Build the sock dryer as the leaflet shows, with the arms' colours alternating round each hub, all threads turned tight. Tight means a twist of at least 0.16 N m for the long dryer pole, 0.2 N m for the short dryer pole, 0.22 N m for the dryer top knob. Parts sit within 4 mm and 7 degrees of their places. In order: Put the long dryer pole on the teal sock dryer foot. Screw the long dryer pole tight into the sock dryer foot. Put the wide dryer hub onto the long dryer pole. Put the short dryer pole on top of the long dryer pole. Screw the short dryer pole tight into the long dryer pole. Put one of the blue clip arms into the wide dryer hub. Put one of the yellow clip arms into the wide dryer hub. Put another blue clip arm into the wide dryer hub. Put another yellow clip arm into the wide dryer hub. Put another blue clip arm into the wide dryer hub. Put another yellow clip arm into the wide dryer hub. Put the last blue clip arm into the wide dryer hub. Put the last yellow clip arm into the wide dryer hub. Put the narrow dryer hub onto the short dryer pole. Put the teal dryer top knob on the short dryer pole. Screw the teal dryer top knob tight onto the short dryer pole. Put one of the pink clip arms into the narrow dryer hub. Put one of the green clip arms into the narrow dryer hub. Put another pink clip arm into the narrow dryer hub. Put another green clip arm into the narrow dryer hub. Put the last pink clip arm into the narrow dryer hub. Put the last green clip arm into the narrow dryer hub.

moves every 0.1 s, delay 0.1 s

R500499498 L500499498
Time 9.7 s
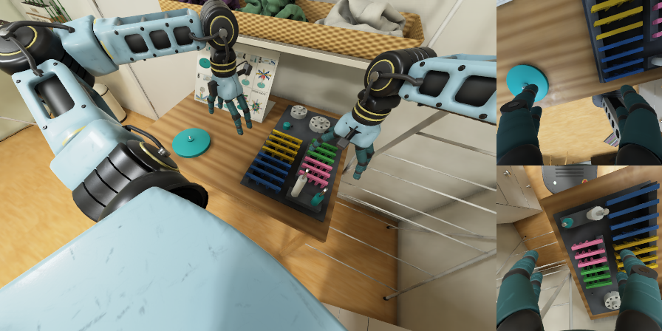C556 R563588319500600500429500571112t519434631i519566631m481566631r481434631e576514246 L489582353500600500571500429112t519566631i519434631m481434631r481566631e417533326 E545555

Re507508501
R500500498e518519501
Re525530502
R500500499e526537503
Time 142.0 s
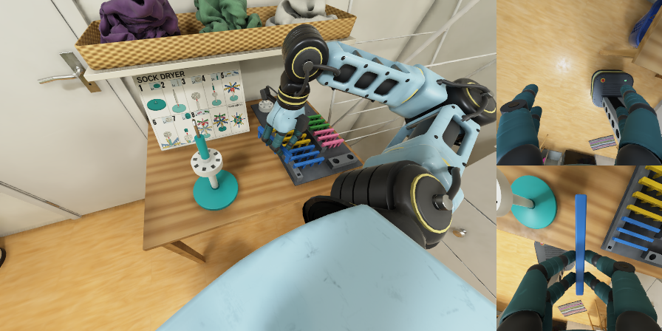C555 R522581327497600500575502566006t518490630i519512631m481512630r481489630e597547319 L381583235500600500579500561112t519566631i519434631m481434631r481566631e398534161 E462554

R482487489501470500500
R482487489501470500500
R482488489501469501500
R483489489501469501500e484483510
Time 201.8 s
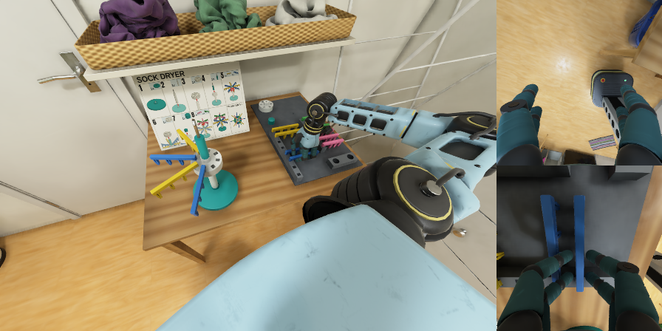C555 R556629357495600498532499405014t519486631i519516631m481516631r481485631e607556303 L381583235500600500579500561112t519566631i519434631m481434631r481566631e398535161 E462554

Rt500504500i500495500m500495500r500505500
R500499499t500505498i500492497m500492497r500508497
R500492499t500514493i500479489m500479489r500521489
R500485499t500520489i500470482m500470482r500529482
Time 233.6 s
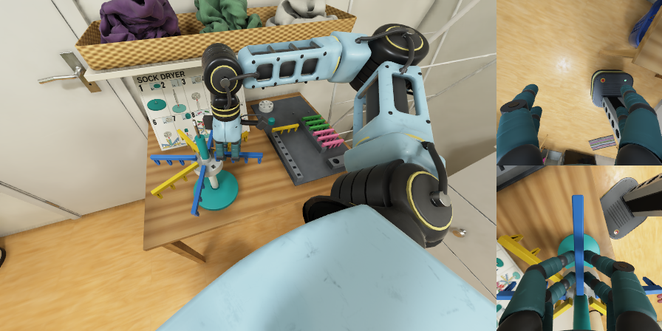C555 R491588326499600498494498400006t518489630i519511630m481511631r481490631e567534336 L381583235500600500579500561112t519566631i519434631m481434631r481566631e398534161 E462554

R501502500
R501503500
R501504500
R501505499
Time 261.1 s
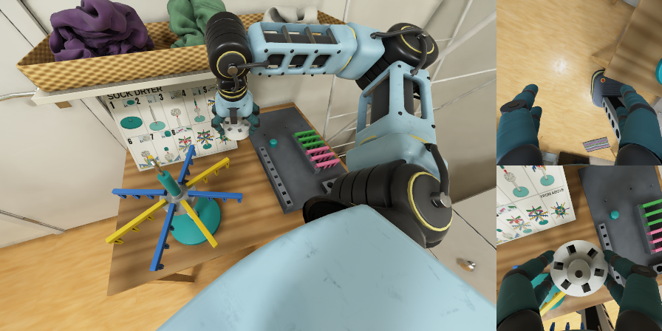C555 R493575341500595531600500500063t519460631i519540631m481539631r481459631e568532335 L381583235500600500579500561112t519566631i519434631m481434631r481566631e398535161 E462554

R462465454499504500500i501480497m501482497r501520497
R462466453499504501500i501480498m501482498r501520498e448463489
R463467452499504501500i501480497m501482498r501520498e450459481
R463468451500504500500e452456472
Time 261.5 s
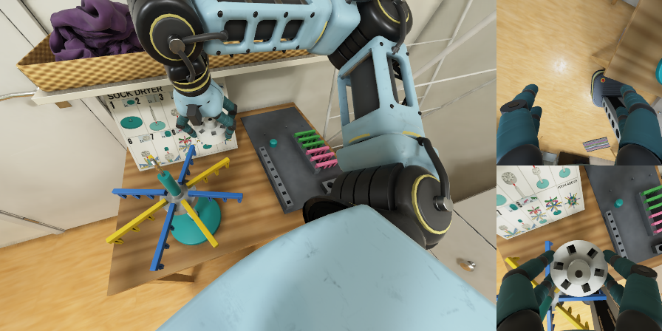C555 R480563325502595531600500494063t519460631i519540631m481539631r481459631e550521335 L381583235500600500579500561112t519566631i519434631m481434631r481566631e398535161 E462554

R463470451500504500500e454460467
R464472453i501480497m501482498r501520497e456468467
R468476457499503501500i501480497m501482498r501520497
R475483465499503501500i501480497m501482498r501520497
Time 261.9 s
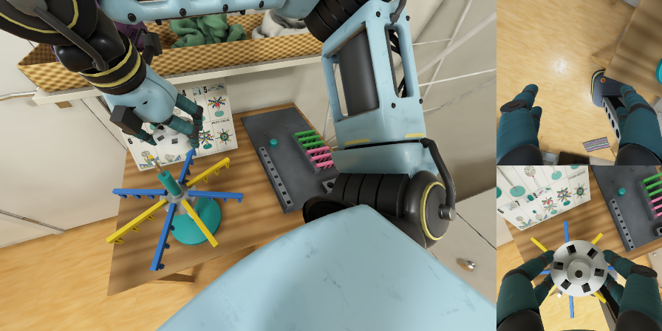C555 R465551307504595531599500489063t519460631i519540631m481539631r481459631e530505322 L381583235500600500579500561112t519566631i519434631m481434631r481566631e399535161 E462554

R481492474i501480498m501482498r501520498
R489503485i501481498m501482498r501520498
R496511493i501481498m501482498r501520498
R500511498i501480497m501482498r501520497
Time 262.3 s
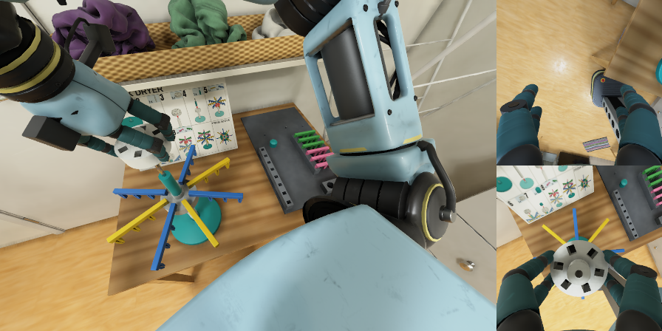C555 R459549299504595531599500487064t519460631i519540631m481540631r481459631e524503318 L381583235500600500579500561112t519566631i519434631m481434631r481566631e399535161 E462554

R502506500500500500500i501480497m501482498r501521497
Ri501480497m501482498r501521497
Ri501480498m501482498r501520498
Ri501480498m501482498r501520498
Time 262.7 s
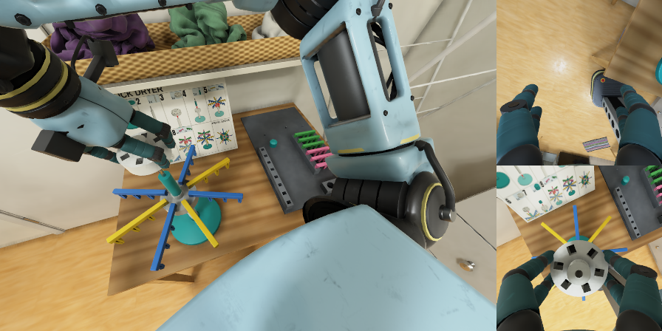C555 R458552298504595531599500487064t519460631i519540631m481540631r481459631e523504318 L381583235500600500579500561112t519566631i519434631m481434631r481566631e399535161 E462554

Ri501480498m501482498r501520498
Ri501480497m501482498r501520497
Ri501480497m501482498r501521497
Ri501480497m501482498r501521497
Ri501480498m501482498r501520498
Ri501480498m501482498r501520498
Ri502480498m502482498r502520498
Ri502480497m502482498r502520497
Ri502480497m502482498r502521497
R502500500i502480497m502482498r502521497
Ri502480498m502482498r502520498
Ri502480498m502482498r502520498
R502499500i502480497m502482498r502520497
Ri502480497m502482498r502520497
Ri502480497m502482498r502520497
R502500500499500500500i502480498m502482498r502520498
R502501501496501501500i502480498m502482498r502520498
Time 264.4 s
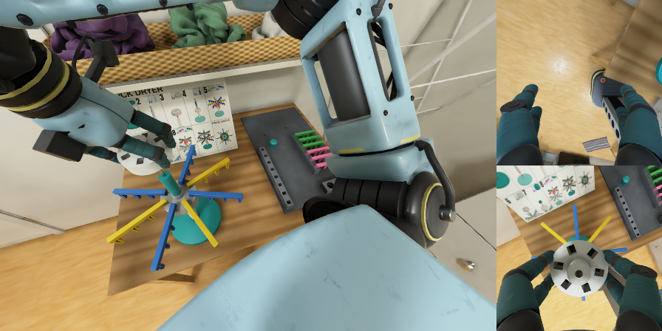C555 R458552298504595531599500487064t519460631i519540631m481540631r481459631e523504318 L381583235500600500579500561112t519566631i519434631m481434631r481566631e399535161 E462554

R502502501i502480498m502482498r502520498
R502504501497500501500i502480497m502482498r502520497
R502505500i502480497m502482498r502520497
R502506500i502480497m502482498r502520497
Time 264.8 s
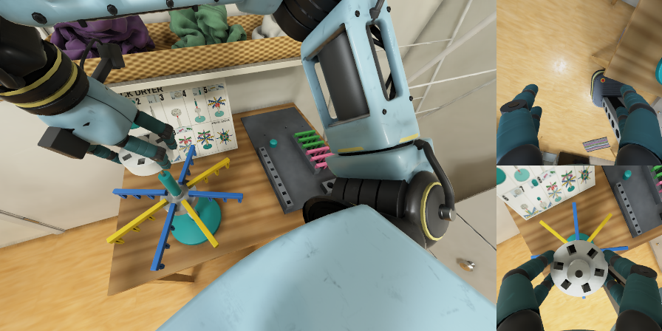C555 R458553298504596527599500486064t519460631i519540631m481540631r481459631e524505320 L381583235500600500579500561112t519566631i519434631m481434631r481566631e399535161 E462554

R502506500i502480497m502482498r502520498
R501506500i502480497m502482498r502520498
R501506500i502480498m502482498r502520498
R501506500i502481497m502482498r502520497
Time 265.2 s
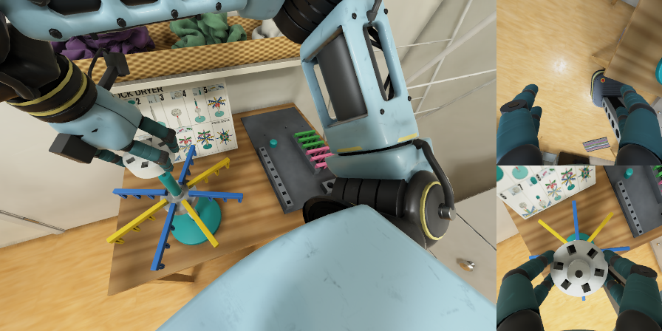C555 R458556299504596527599500486063t519460631i519540631m481540631r481459631e524506321 L381583235500600500579500561112t519566631i519434631m481434631r481566631e399535161 E462554

R502506499i502480497m502482498r502520497
R502506499i502480497m502482498r502520497
R502506500i502480498m502482498r502520498
R502506500i502481498m502482498r502520498
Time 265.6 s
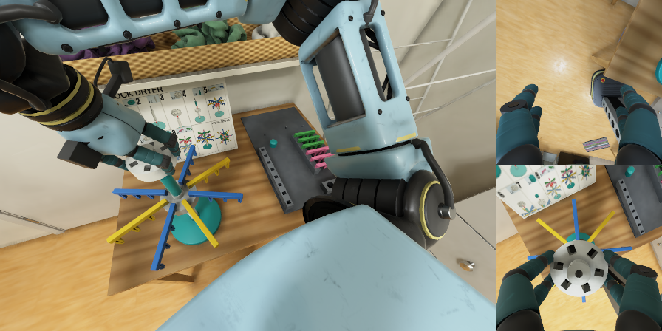C555 R458558298503596527599500486064t519460631i519540631m481540631r481459631e523507321 L381583235500600500579500561112t519566631i519434631m481434631r481566631e399535161 E462554

R502506500i502481497m502482498r502520498
R501505500i502480497m502482498r502520497
R501505500i502480497m502482498r502520497
R501506500i502480497m502482498r502520497
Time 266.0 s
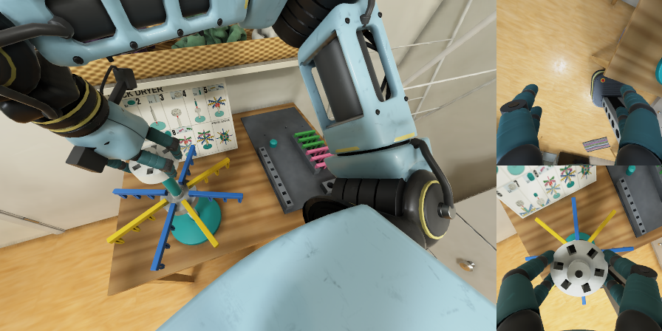C555 R458560298504596527599500486064t519460631i519540631m481540631r481459631e523507322 L381583235500600500579500561112t519566631i519434631m481434631r481566631e399535161 E462554

R502506500i502481498m502482498r502520498
R502506500i502481498m502482498r502520498
R502506500i502481498m502482498r502519498
R502506499i502481497m502482498r502520498
